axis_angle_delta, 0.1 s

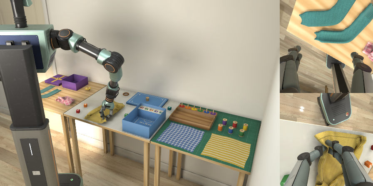R 151 -424 840, 8 27 -96, 29 92 28, 0, tips 0 -7 146, 12 5 147, -12 6 147. L 544 237 946, 0 0 -100, 0 -100 0, 126, tips 0 75 145, 12 -74 147, -12 -74 147. Base. Camera -1449 -622 1819, 90 -3 -44, -3 -100 0

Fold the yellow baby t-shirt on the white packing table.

right position: -0.1 0.3 0.5; rotation: -0.87 0.27 -0.41 6.0; thumb: 0.0 2.7 -1.6; index: 0.0 -2.0 -1.1; middle: 0.0 -2.1 -1.1
left position: 0.0 0.0 0.0; rotation: -0.99 -0.13 -0.02 0.1
base: 0.0 0.0 0.0
